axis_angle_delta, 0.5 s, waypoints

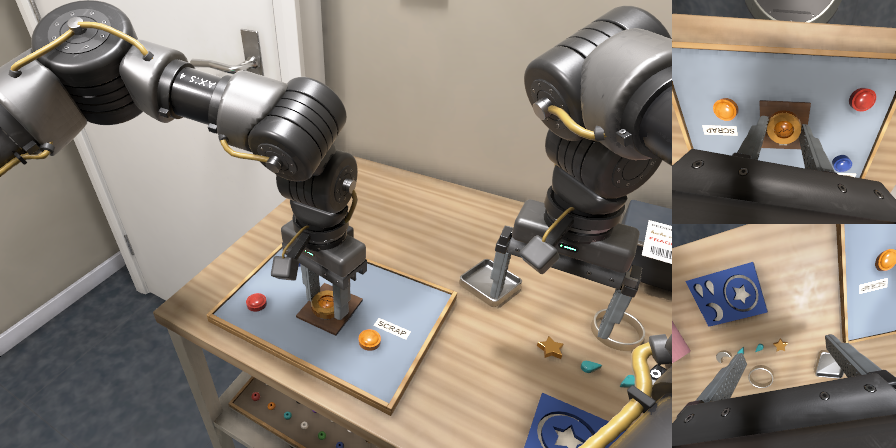R 576 -294 116, 0 0 -100, 0 100 0, 110. L 513 -21 37, 0 0 -100, 17 99 0, 44. Camera 126 -305 546, 65 44 -61, 53 -85 -4

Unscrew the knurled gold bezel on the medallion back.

right position: 0.0 0.0 0.0
left position: 0.0 0.0 -0.4; rotation: -0.14 -0.08 -0.99 0.2; gripper: 3.4
